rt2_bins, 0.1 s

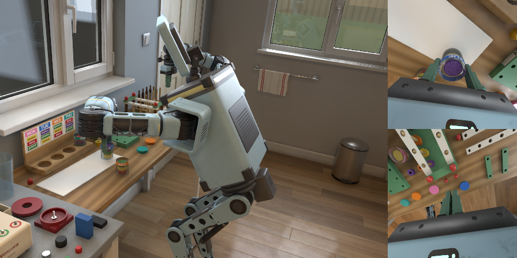R 438 -390 255, 0 0 -100, -17 -99 0, 3. L 472 175 81, 0 0 -100, 26 -96 0, 56. Base. Camera -396 1419 832, 31 -87 -39, -92 -37 9

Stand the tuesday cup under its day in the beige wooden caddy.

0 128 128 128 128 128 128 240 136 133 136 128 128 124 133 128 128 128
